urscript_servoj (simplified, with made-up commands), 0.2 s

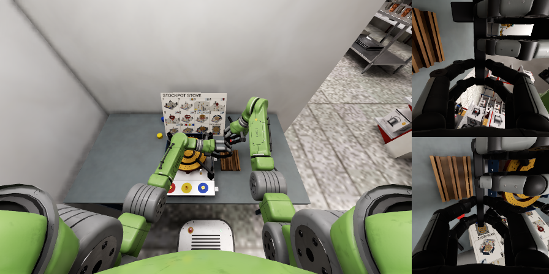R joints 2 0 56 53 146 142 40, 538 -127 193, -2 34 -94, 1 94 34, 5, tips 18 -11 146, 18 10 146, -18 10 146, -18 -11 146. L joints -12 -20 81 15 99 -89 107, 469 -119 192, 0 -94 -34, 1 -34 94, 13, tips 18 14 145, 18 -15 146, -18 -15 146, -18 14 146. Torso joints 828. Base. Head 0 55. Camera 106 -1 844, 57 0 -82, 0 -100 0
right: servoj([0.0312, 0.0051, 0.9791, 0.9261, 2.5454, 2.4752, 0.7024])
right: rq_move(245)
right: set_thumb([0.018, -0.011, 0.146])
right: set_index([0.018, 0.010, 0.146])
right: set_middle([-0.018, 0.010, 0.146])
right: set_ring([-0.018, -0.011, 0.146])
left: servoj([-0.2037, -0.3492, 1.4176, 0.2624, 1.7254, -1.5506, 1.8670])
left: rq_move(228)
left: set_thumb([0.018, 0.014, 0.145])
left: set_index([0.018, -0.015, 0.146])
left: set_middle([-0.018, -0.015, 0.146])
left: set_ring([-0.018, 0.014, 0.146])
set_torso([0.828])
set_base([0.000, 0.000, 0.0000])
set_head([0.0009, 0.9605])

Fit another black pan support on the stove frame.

right: servoj([0.0307, 0.0037, 0.9803, 0.9275, 2.5449, 2.4762, 0.7035])
right: rq_move(255)
right: set_thumb([0.018, 0.019, 0.127])
right: set_index([0.018, -0.034, 0.114])
right: set_middle([-0.018, -0.031, 0.115])
right: set_ring([-0.018, 0.031, 0.115])
left: servoj([-0.2041, -0.3503, 1.4184, 0.2634, 1.7248, -1.5496, 1.8661])
left: rq_move(218)
left: set_thumb([0.018, 0.016, 0.145])
left: set_index([0.018, -0.018, 0.146])
left: set_middle([-0.018, -0.017, 0.146])
left: set_ring([-0.018, 0.017, 0.146])
